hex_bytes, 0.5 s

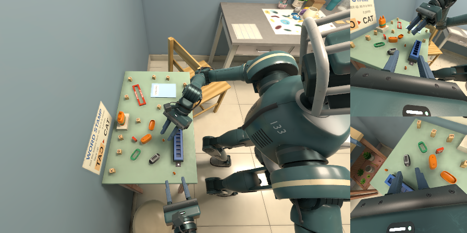R -19 626 273, -46 73 -51, -71 4 71, 33. L 18 617 80, -20 28 94, 98 -1 21, 49. Base. Camera 744, 2 86 50, 100 -3 0

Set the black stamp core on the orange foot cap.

84475CB5F7787417AEB2A8008008008008008008F0800800800
